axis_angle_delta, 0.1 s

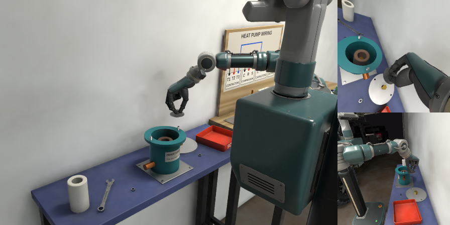R 561 -184 975, -1 0 -100, 75 66 -1, 6, tips 15 35 124, 23 53 125, 5 59 125, -10 43 56, -22 42 51. Camera -198 606 1407, 66 -65 -38, -69 -72 2

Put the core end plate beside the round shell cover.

position: 0.3 -0.6 -3.5; rotation: -0.30 -0.41 0.86 0.8; gripper: 0.0; thumb: 0.0 1.1 -0.4; index: -0.1 -0.3 -0.1; middle: 0.0 -0.7 -0.3; ring: 0.0 0.0 0.0; little: 0.0 0.0 0.0
